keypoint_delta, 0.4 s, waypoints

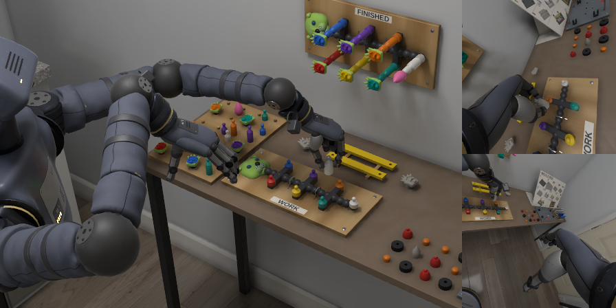R -117 881 1168, 0 100 0, 100 0 5, 96, tips 15 -12 123, 21 106 124, 4 106 125, -13 107 122, -28 104 102. L 156 1101 1472, 1 100 -1, -100 1 -5, 5, tips 14 -33 124, 15 -63 125, 7 -44 63, -10 -43 56, -22 -41 50. Base. Camera 1205, -4 58 81, 100 7 0

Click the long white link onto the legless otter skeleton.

R500500500500500500500500500 L548507436507500501496499501t503479493i503520492m500500500r500500500l501501501 B500500500
